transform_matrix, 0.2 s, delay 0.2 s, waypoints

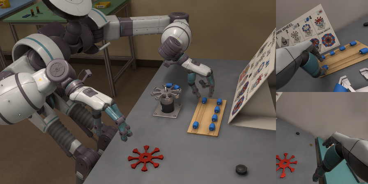R 640 -417 202, 31 -12 -94, 94 -14 32, 119, tips 21 -14 152, 30 130 154, 6 130 155. L 746 117 55, 18 -7 -98, -96 -22 -16, 16, tips 22 -32 154, 23 -84 155, 9 -54 93. Camera 1196 -1034 815, -49 71 -50, 85 51 -13
right matrix: 0.171 0.935 0.310 0.640 0.983 -0.140 -0.120 -0.417 -0.069 0.325 -0.943 0.202; gripper: 0.119; thumb: 0.021 -0.014 0.152; index: 0.030 0.130 0.154; middle: 0.006 0.130 0.155
left matrix: 0.207 -0.962 0.180 0.746 -0.972 -0.222 -0.071 0.117 0.108 -0.160 -0.981 0.055; gripper: 0.016; thumb: 0.022 -0.032 0.154; index: 0.023 -0.084 0.155; middle: 0.009 -0.054 0.093

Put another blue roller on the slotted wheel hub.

right matrix: 0.171 0.936 0.309 0.640 0.983 -0.140 -0.120 -0.417 -0.069 0.324 -0.944 0.202
left matrix: 0.198 -0.964 0.179 0.747 -0.974 -0.214 -0.072 0.118 0.108 -0.161 -0.981 0.030; thumb: 0.022 -0.033 0.154; index: 0.023 -0.083 0.155; middle: 0.009 -0.054 0.092
